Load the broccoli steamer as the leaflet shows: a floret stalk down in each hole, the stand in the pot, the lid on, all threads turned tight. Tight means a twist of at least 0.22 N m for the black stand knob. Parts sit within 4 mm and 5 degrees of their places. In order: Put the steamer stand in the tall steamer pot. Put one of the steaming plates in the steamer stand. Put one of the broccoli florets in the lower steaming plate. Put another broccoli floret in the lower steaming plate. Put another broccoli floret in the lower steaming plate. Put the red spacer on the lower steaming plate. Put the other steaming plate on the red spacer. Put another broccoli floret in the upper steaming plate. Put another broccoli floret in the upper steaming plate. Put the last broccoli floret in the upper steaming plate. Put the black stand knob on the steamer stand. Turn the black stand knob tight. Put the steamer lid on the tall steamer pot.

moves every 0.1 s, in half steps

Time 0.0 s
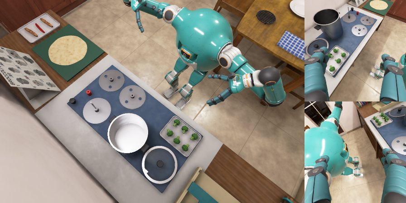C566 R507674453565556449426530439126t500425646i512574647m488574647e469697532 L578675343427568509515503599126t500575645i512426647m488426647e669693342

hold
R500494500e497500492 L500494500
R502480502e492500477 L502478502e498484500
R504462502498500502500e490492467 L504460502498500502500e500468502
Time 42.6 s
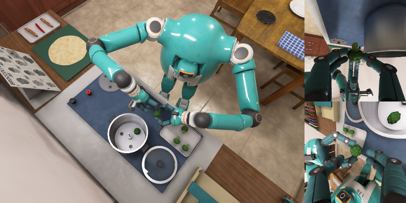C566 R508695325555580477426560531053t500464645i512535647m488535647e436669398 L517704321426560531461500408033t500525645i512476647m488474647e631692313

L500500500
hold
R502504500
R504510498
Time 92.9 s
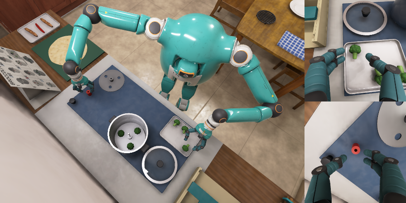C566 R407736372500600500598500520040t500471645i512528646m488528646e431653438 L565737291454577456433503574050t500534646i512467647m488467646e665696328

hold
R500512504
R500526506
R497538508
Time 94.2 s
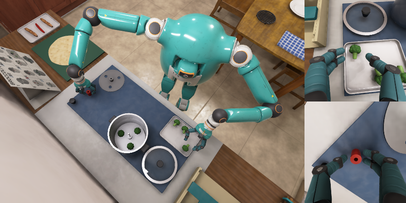C566 R407746373500600500598500520035t500473645i512525646m488525646e430655437 L565737291454577456433503574050t500534646i512467647m488467646e665696328

Rt500504500i500495500m500496500
Rt500504500i500495500m500496500
Rt500504500i500495500m500496500
Rt500504500i500495500m500496500
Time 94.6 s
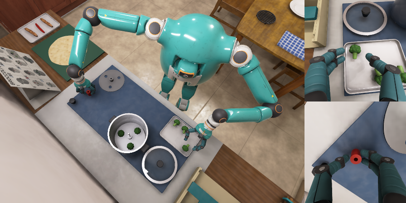C566 R407746373500600500598500520025t500478645i512520646m488521646e430655437 L565737291454577456433503574050t500534646i512467647m488467646e665696328

Rt500504500i500495500m500496500
Rt500504500i500495500m500496500
Rt500501500i500498500m500496500
Rt500499500i500501500m500496500
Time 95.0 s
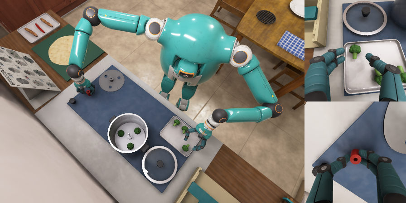C566 R407746373500600500598500520019t500481645i512516647m488517646e430655437 L565737291454577456433503574050t500534646i512467647m488467646e665696328

Ri500501500m500496500
Rt500506498i500495498m500498499
Rt500512496i500490497m500495498
Rt500509497i500493498m500497498
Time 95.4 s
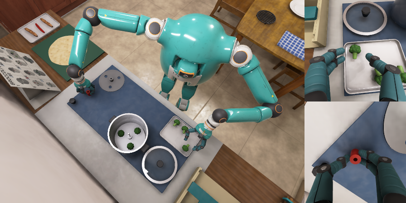C566 R407746373500600500598500520017t500481645i512515646m488516646e430655437 L565737291454577456433503574050t500534646i512467647m488467646e665696328

Rt500509497i500493498m500495498
Rt500510497i500492498m500493498
Ri500491497
Rt500511496i500490496m500492497
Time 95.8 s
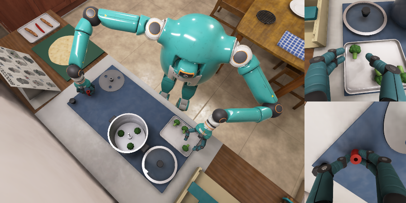C566 R407746373500600500598500520016t500482645i512515647m488515646e430655437 L565737291454577456433503574050t500534646i512467647m488467646e665696328

R500498500
R500488500
R500470498
R507446490
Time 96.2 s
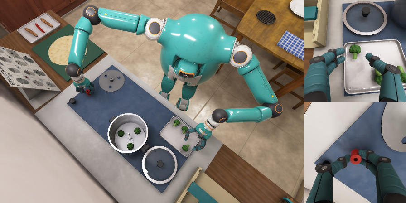C566 R407742373500600500598500520016t500482645i512515646m488515646e430654437 L565737291454577456433503574050t500534646i512467647m488467646e665696328

R517424483
R528410472
R539404459
R548408449m500492497
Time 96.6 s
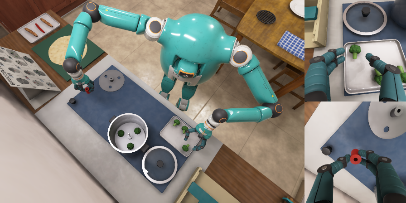C566 R414722366500600500598500520016t500482645i512515646m488515646e431650438 L565737291454577456433503574050t500534646i512467647m488467646e665696328

R556418442t500513495i500489496m500491497
R565432433500500498500t500514495i500488496m500490497
R572444423e501496436
R576450419m500490496e504498424
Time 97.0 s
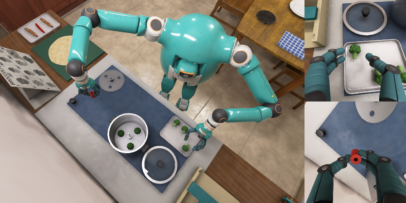C566 R428708351501600500598500520015t500483645i512515647m488515646e431650427 L565737291454577456433503574050t500534646i512467647m488467646e665696328

R578450420e508500418
R576454419500500498500e512504415
R576454419e521496411
R578468418e527498408
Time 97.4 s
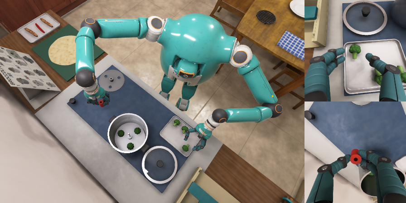C566 R445698333501600500598499520015t500482645i512515647m488515646e434650409 L565737291454577456433503574050t500534646i512467647m488467646e665697328

R579472414e535494406
R581482412500500498500
R581482412
R581482412
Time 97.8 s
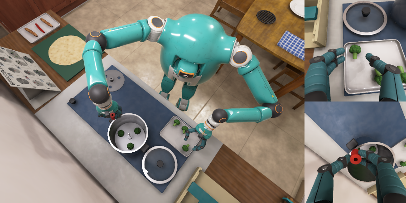C566 R462694314502600500598498520015t500482645i512515647m488515646e443649388 L565737291454577456433503574050t500534646i512467647m488467646e665697327

R579486414
R572490419
R561498432t500514494i500487495
R541514457
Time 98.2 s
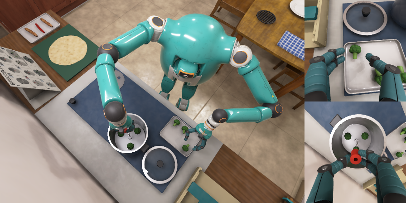C566 R477692298502600500598498520015t500482645i512515647m488515646e458648370 L565737291454577456433503574050t500534646i512467647m488467646e665697327

R520528479
R504530494
R498522498
R498512500
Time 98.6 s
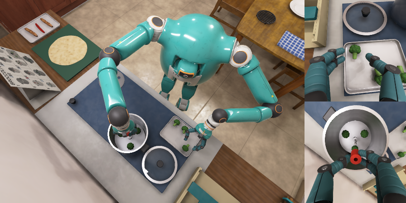C566 R478698296502600500598498520015t500483645i512515647m488515646e460651368 L565737291454577456433503574050t500534646i512467647m488467646e665697327

hold
hold
hold
R500508504
R499516508
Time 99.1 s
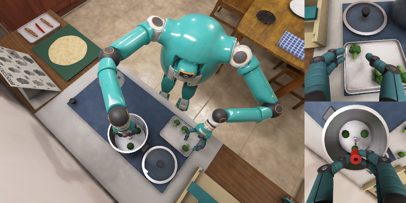C566 R478699297502600500598498520015t500483645i512515647m488515646e459651369 L565737291454577456433503574050t500534646i512467647m488467646e665697327

R499526512
R499534514
R499538512
R497532510
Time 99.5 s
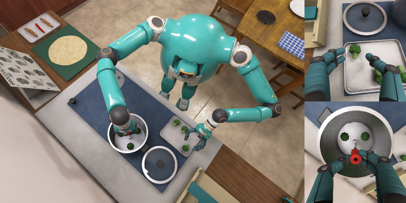C566 R478705299502600500598498520015t500483645i512515647m488515646e456654371 L565737291454577456433503574050t500534646i512467647m488467646e665697327

R500528506
R500522502
R500520500
R500518500
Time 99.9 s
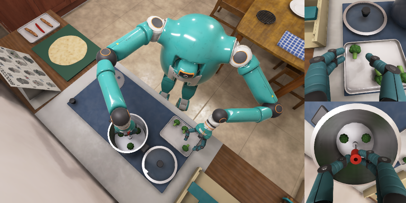C566 R477711300502600500598498520015t500483645i512515647m488515646e455657371 L565737291454577456433503574050t500534646i512467647m488467646e665697327

R500514500
R500508500
R500504500
R500502500
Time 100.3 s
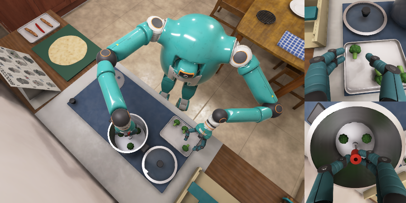C566 R477713300502600500598498520015t500483645i512515647m488515646e455658372 L565737291454577456433503574050t500534646i512467647m488467646e665697327

hold
hold
R500512500
R500528500
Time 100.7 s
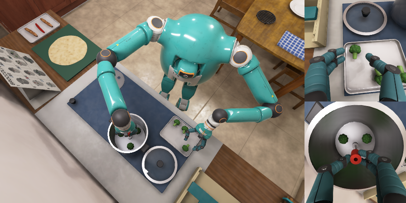C566 R477714300502600500598498520015t500483645i512515647m488515646e455658371 L565737291454577456433503574050t500534646i512467647m488467646e665697327

R500550500
R500562500t500512496i500489496m500491497
R500560500t500513495i500488495m500490496
R498546500t500514494i500487495
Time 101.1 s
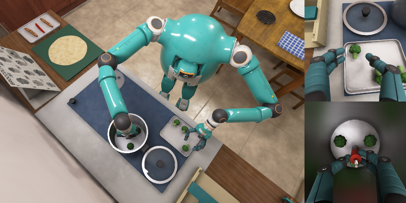C566 R478727300502600500598498520015t500482645i512515646m488515646e454664371 L565737291454577456433503574050t500534646i512467647m488467646e665697327

R498528502m500489496
R500514502
R500506500
hold
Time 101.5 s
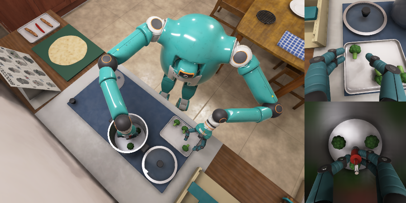C566 R478729300502600500598498520015t500483645i512515646m488515646e454666371 L565737291454577456433503574050t500534646i512467647m488467646e665697327

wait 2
Rt500507497i500493497m500495498
Rt500501500i500499500m500499500
Rt500499500i500502500m500502500
Rt500498500i500503500m500503500
Rt500497500i500504500m500504500
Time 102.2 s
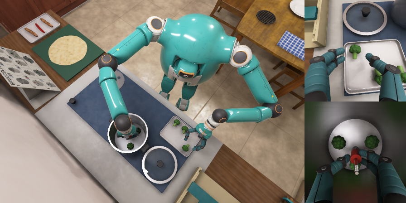C566 R478729300502600500598498520020t500481645i512517647m488517646e454666371 L565737291454577456433503574050t500534646i512467647m488467646e665697327

Rt500492500i500509500m500508500
Rt500491500i500510500m500510500
hold
Rm500504500
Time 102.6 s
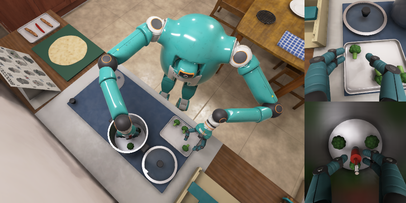C566 R478729300502600500598498520037t500472645i512527647m488526646e454666371 L565737291454577456433503574050t500534646i512467647m488467646e665697327

hold
R500492500
R500474502
R500448502
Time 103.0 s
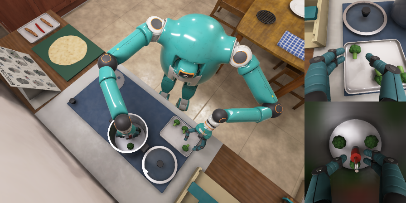C566 R477727300502600500598498520040t500471645i512528647m488528646e454665371 L565737291454577456433503574050t500534646i512467647m488467646e665697327

R500422502
R500406504
R498404506
R497416508
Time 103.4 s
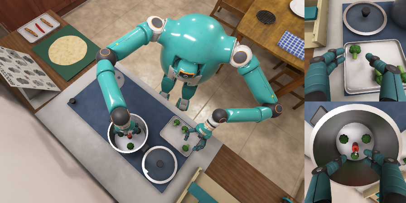C566 R477708301502600500598498520040t500471645i512528647m488528646e454656372 L565737291454577456433503574050t500534646i512467647m488467646e665697327

R498438506502500500500
R500464502
R500484500
hold
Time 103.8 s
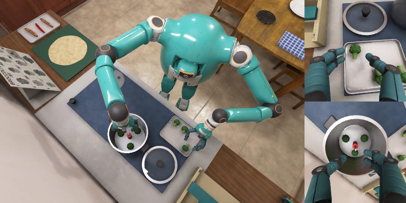C566 R477699302502600500598498520040t500471645i512528647m488528646e455652372 L565737291454577456433503574050t500534646i512467647m488467646e665697327

hold
hold
R504504500500484500500t500498500i500502500m500503500
R510506505500462498500
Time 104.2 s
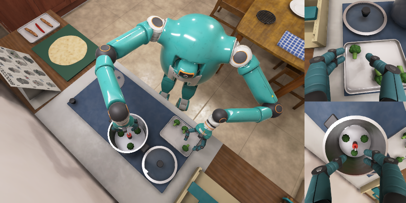C566 R477700302502600501596498528042t500470645i512529647m488529646e455652372 L565737291454577456433503574050t500534646i512467647m488467646e665697327

R517508509500438496500t500498500i500502500
R519508511500422496500
R521510512500414496500
R523512512500410494500
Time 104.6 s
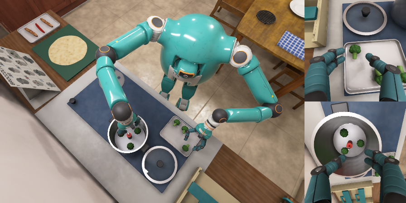C566 R482702304505600503565495576044t500469645i512530647m488530646e455654372 L565737291454577456433503574050t500534646i512467647m488467646e665697327

R523512512500410494500
R523510512498412494500
R519512509499412492500
R515516509499414492500
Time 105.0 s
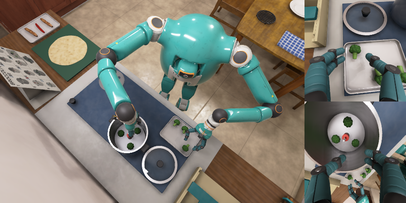C566 R486704307508599506504493600045t500469645i512530647m488530646e455656372 L565737291454577456433503574050t500534646i512467647m488467646e665697327

R510520505497416492500
R504526502497414492500
R502532500497418490500
R502540500497428492500
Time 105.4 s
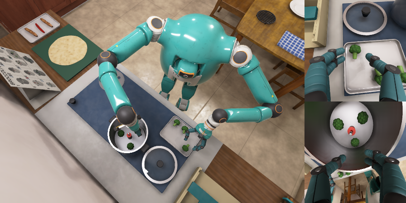C566 R488710307510599509446498584045t500469645i512530647m488530646e455661371 L565737291454577456433503574050t500534646i512467647m488467646e665697327

R500558500496452494500
R500572500498476498500
R500566500
R502548500500498500500
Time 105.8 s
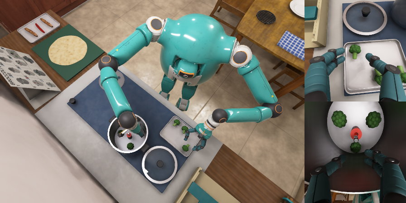C566 R488724307511599510432500574045t500469645i512530647m488530646e455668371 L565737291454577456433503574050t500534646i512467647m488467646e665697327

R500524500
hold
hold
hold
R500510502
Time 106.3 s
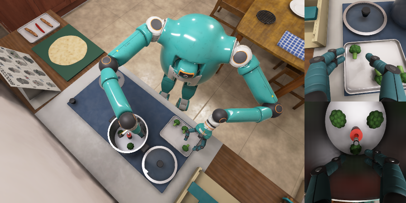C566 R488726307511599510432500573045t500469645i512530647m488530646e455669371 L565737291454577456433503574050t500534646i512467647m488467646e665697327

R502520502
R502534504
R502540504
R502540502
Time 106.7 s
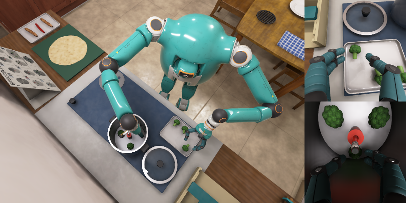C566 R488733308511599510432500574045t500469645i512530647m488530646e454673371 L565737291454577456433503574050t500534646i512467647m488467646e665697327

R502530502
R502522502
R502514500
hold
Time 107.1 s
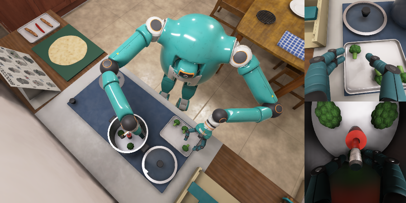C566 R488737308511599510432500574045t500469645i512530647m488530646e454675372 L565737291454577456433503574050t500534646i512467647m488467646e665697327

hold
Rt500504500i500495500m500496500
Rt500512500i500488500m500488500
hold
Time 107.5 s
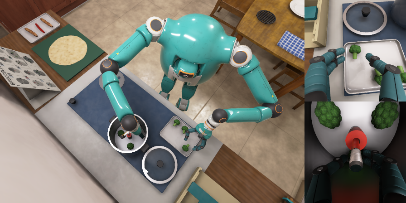C566 R488737308511599510432500574036t500473646i512526647m488526647e454675372 L565737291454577456433503574050t500534646i512467647m488467646e665697327

Rt500502499i500499499m500499499
Rt500504497i500497497m500498498
Rt500507497i500495498m500496498
hold
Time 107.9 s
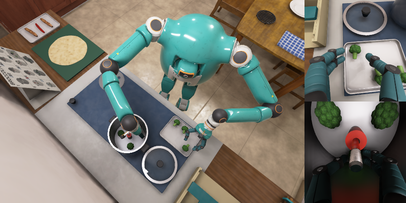C566 R488737308511599510432500574035t500473645i512525646m488526646e454675372 L565737291454577456433503574050t500534646i512467647m488467646e665697327

R498500498t500508498i500493499m500494499
R498498498t500508498
R500498496
hold
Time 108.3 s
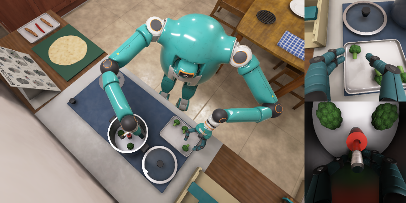C566 R488737308511599510432500574034t500474645i512525647m488525646e455675371 L565737291454577456433503574050t500534646i512467647m488467646e665697327

R500502498
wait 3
Rt500504499i500497499m500497499
Rt500499500i500499500m500499500
Rt500498500i500502500m500502500
Rt500497500i500503500m500503500
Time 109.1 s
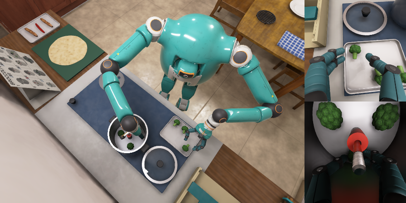C566 R488737308511599510432500573037t500472645i512526647m488526646e455675371 L565737291454577456433503574050t500534646i512467647m488467646e665697327

Rt500497500i500504500m500504500
Rt500498500
Ri500503500m500502500
hold
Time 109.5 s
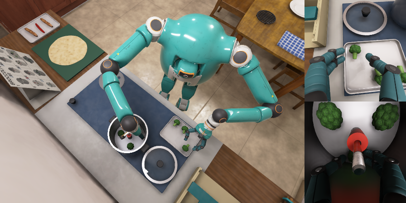C566 R488737308511599510432500574043t500469645i512530647m488529646e455675371 L565737291454577456433503574050t500534646i512467647m488467646e665697327

R500492500i500501500m500501500
R500478500t500499500
R496462500500494500500
R492450501500482500500
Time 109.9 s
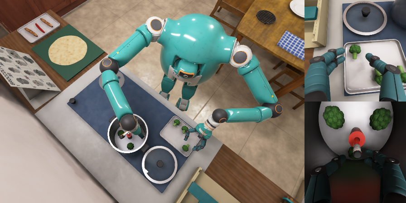C566 R488732308510599510430500571045t500469645i512530647m488530646e455673371 L565737291454577456433503574050t500534646i512467647m488467646e665697327

R485456509500460500500
R477474516500432500500
R468490520500412500500
R463496515500404502500
